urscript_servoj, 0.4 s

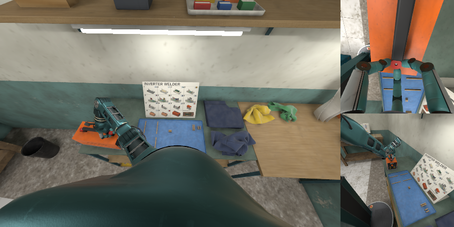R joints -54 42 58 41 -108 84, 315 445 148, 0 0 -100, 95 -32 0, 19, tips 0 -24 152, 16 9 151, -9 5 148. Torso joints 783. Base. Camera 98 15 844, 53 10 -84, 19 -98 0
servoj([-0.9470, 0.7353, 1.0093, 0.7101, -1.8928, 1.4578])
rq_move(222)
set_thumb([0.000, -0.024, 0.152])
set_index([0.016, 0.009, 0.151])
set_middle([-0.009, 0.005, 0.148])
set_torso([0.783])
set_base([0.000, 0.000, 0.0000])

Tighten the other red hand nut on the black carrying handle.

servoj([-0.9687, 0.5577, 1.3485, 0.6366, -1.5932, 2.0811])
rq_move(249)
set_thumb([0.000, -0.021, 0.150])
set_index([0.013, 0.007, 0.149])
set_middle([-0.007, 0.004, 0.147])
set_base([0.000, 0.000, 0.0003])
